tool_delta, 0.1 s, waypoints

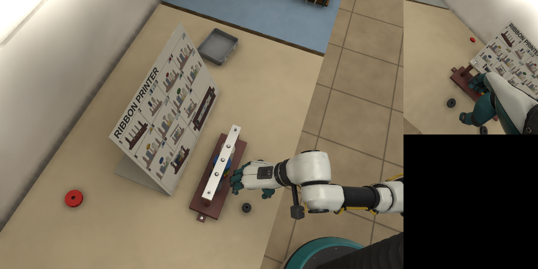R 174 883 305, 0 100 0, -98 0 21, 64, tips 15 7 124, 21 86 125, 4 86 125, -12 87 122, -28 87 109. Base. Camera 977, 4 88 48, 100 -5 0

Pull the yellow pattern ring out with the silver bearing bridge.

R477518457500500507500t500500500i500501500m500500500r500500500l500500500 B500500500
